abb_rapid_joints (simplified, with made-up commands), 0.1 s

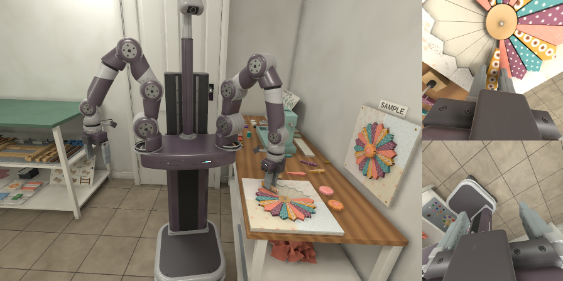R joints 81 -13 25 135 0 31 -48, 92 -393 128, 0 0 -100, -56 -83 0, 94. L joints 37 3 34 126 0 16 -12, 252 335 51, 0 0 -100, 44 -90 0, 24. Torso joints 618. Base. Camera 1006 -48 576, -91 14 -38, 14 99 3
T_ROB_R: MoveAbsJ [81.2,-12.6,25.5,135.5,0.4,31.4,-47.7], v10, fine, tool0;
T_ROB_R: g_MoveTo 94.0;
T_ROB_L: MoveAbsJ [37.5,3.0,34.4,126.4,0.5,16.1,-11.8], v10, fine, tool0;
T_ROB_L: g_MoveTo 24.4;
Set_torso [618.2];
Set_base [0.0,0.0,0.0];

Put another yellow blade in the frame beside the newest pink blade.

T_ROB_L: MoveAbsJ [37.7,4.4,35.2,125.5,0.5,14.8,-12.0], v60, fine, tool0;
T_ROB_L: g_MoveTo 18.4;
Set_base [-0.2,0.0,0.0];
